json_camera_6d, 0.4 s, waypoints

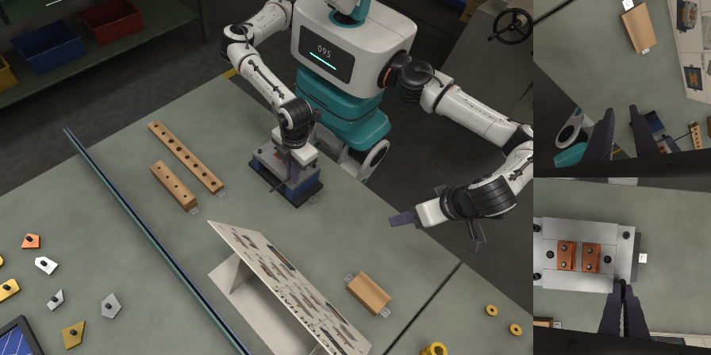R 75 -2 1052, 3 56 83, 62 64 -46, 6. L 323 101 881, -29 27 92, -90 24 -35, 26. Base. Camera 983, 1 -58 -82
{"right": {"position": [0.075, -0.002, 1.052], "rotation": [0.784, -0.529, 0.325, 0.620, 0.638, -0.457], "gripper": 0.006}, "left": {"position": [0.323, 0.101, 0.881], "rotation": [0.319, 0.932, -0.172, -0.903, 0.244, -0.353], "gripper": 0.026}, "base": [0.000, 0.000, 0.000]}

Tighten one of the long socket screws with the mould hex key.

{"right": {"position": [0.075, -0.004, 1.053], "rotation": [0.900, -0.378, 0.216, 0.433, 0.733, -0.525], "gripper": 0.000}, "left": {"position": [0.323, 0.101, 0.881], "rotation": [0.319, 0.932, -0.172, -0.903, 0.244, -0.353], "gripper": 0.026}, "base": [0.000, 0.000, -0.001]}
